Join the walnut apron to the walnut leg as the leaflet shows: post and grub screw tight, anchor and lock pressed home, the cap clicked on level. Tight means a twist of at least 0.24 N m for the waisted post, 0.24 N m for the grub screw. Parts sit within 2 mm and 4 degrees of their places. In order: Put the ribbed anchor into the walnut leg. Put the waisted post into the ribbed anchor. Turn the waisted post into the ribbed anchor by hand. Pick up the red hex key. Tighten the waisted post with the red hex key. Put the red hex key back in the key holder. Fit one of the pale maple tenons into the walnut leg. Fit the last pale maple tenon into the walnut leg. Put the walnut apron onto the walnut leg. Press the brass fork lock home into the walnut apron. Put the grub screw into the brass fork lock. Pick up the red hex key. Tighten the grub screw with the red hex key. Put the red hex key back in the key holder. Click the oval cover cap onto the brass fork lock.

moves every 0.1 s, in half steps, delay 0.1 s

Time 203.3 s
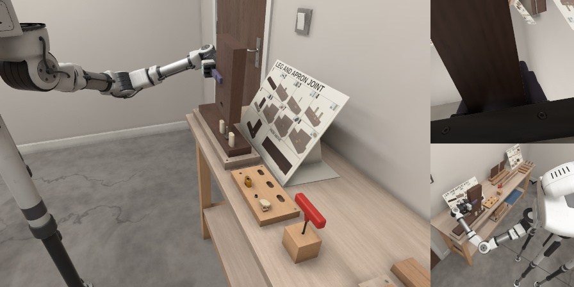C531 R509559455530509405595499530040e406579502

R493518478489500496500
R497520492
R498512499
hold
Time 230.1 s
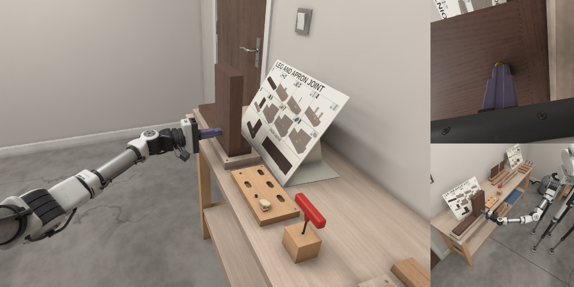C531 R502599448595500530500600500000e404597351

hold
hold
hold
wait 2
R491498496500500500522
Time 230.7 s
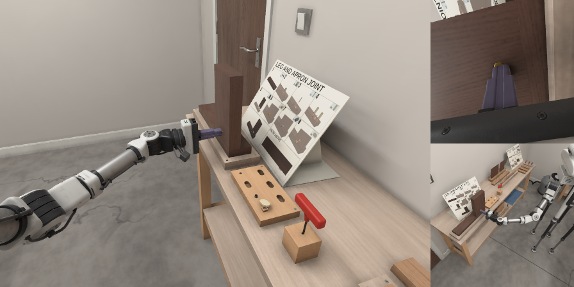C531 R502600448595500530500600500000e403598351

R478498491
R460498481499504504500
R455498468495510509500
R470492444486524525500
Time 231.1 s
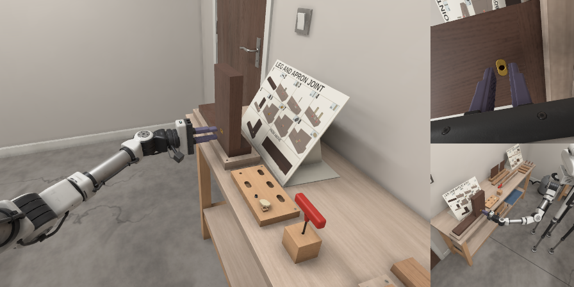C531 R496600445596502528498600500022e399598349

R490490419480538542500
R503490396472548558500
R508494383467554569500
R513496381469548576500
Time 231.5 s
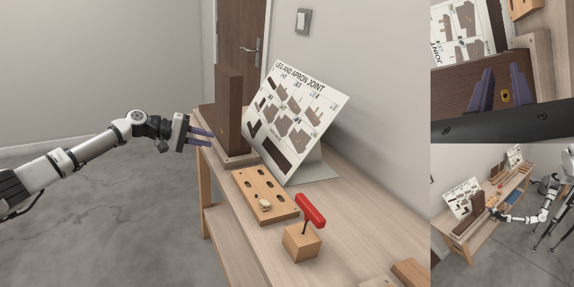C531 R495598424591540493459590487022e386579357

R522498386474538578500
R539506397485520578500
R553514411497502576500
R563520424507488571500
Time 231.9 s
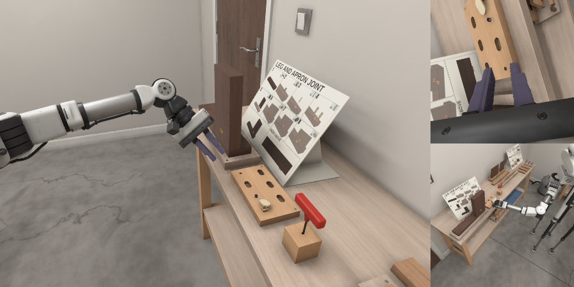C531 R503599403556579474417554486022e395553369

R566522433515482566500
R569522437521478564500
R568522440524476561500
R558524454523480547500
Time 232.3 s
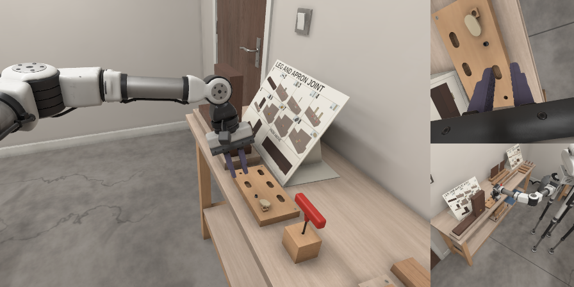C531 R517604389516598491404514476022e422533372

R546528468517486534500
R529530485510492519500
R517526494505496508500
R504516500
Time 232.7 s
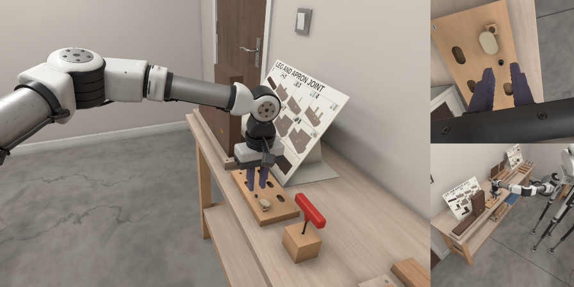C531 R524609385500600500405500470022e437531369

hold
hold
hold
R500502500
R500506500
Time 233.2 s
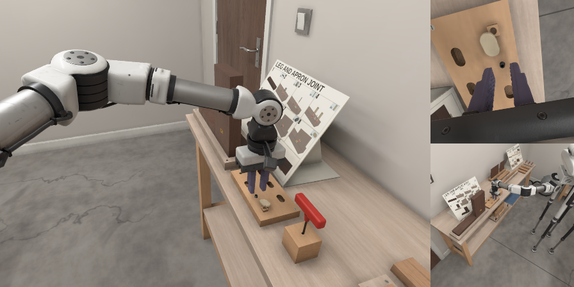C531 R525610385500600500405500470022e439531369

R500508500
R500510500499500497500
R500510500
R499510502
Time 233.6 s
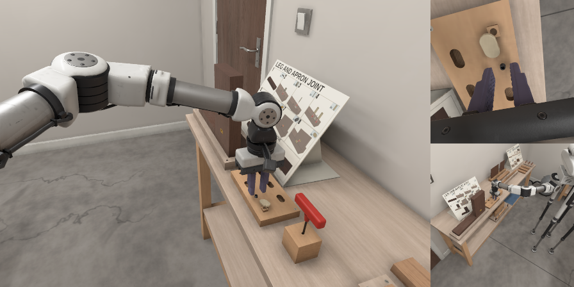C531 R524612385501600500405501470022e438533369

R500510500
R500510500
R500512500
R500510500
